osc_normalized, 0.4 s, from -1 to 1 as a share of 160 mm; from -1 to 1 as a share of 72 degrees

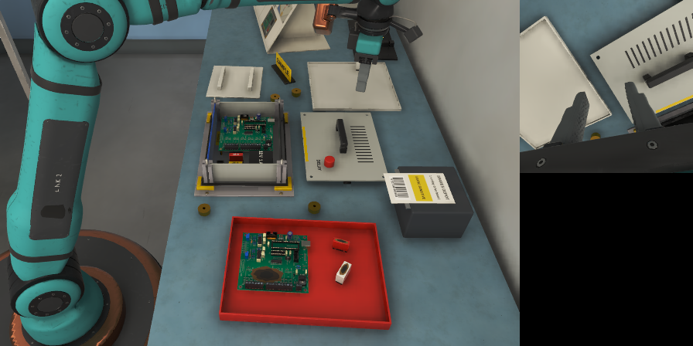R 715 413 113, 0 -1 -100, -18 -98 1, 44. Camera 582 -466 671, -8 70 -70, 99 11 0

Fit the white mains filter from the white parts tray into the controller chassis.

[0.058, 0.677, 0.001, 0.002, -0.001, 0.048, 0.19]
